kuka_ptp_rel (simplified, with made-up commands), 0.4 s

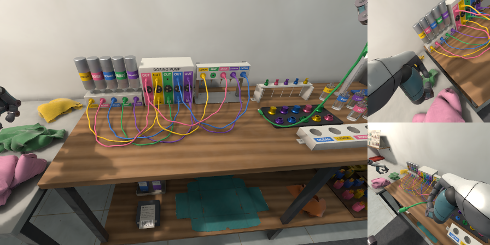R joints 153 84 -83 107 127 -80 19, 575 -381 1191, -20 48 -85, 92 39 0, 0, tips 23 49 135, 28 64 136, 9 56 78. L joints 148 86 -104 113 82 -61 20, 682 479 939, 0 0 -100, -99 17 0, 5, tips 24 -40 133, 27 -76 136, 9 -54 93. Torso joints 284. Base. Head -5 38. Camera 263 -7 1246, 78 -6 -62, -8 -100 0

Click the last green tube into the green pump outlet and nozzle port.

R: PTP_REL {A1 -0.12, A2 -3.82, A3 6.87, A4 -6.85, A5 5.89, A6 -5.57, A7 4.97}
R: GRIP(0.2)
L: PTP_REL {A1 -0.07, A2 -0.01, A3 0.00, A4 0.02, A5 -0.05, A6 0.04, A7 0.04}
L: GRIP(4.5)
